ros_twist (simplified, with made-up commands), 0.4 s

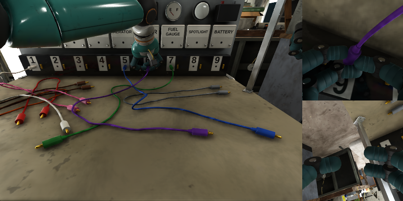R 504 -344 131, 67 0 -74, 28 93 25, 26, tips 0 -22 130, 12 21 131, -12 21 131. L 736 15 40, 61 -3 -79, -24 95 -21, 0, tips 0 10 130, 12 -12 132, -12 4 128. Base. Head 0 29. Camera 191 0 193, 88 0 -48, 0 -100 0

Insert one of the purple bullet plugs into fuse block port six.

right_twist: {linear: {x: 0.000, y: 0.000, z: 0.000}, angular: {x: 0.00, y: 0.00, z: 0.00}}
right_gripper: {position: 0.026}
right_thumb: {thumb_x: 0.000, thumb_y: 0.000, thumb_z: 0.000}
right_index: {index_x: 0.000, index_y: 0.000, index_z: 0.000}
right_middle: {middle_x: 0.000, middle_y: 0.000, middle_z: 0.000}
left_twist: {linear: {x: 0.011, y: -0.001, z: 0.011}, angular: {x: 0.00, y: -0.02, z: 0.00}}
left_gripper: {position: 0.000}
left_thumb: {thumb_x: 0.000, thumb_y: -0.015, thumb_z: -0.013}
left_index: {index_x: 0.000, index_y: 0.013, index_z: -0.010}
left_middle: {middle_x: 0.000, middle_y: 0.013, middle_z: -0.010}
cmd_vel: {linear: {x: 0.000, y: 0.000}, angular: {z: 0.000}}
head: {pan: 0.00, tilt: 0.00}
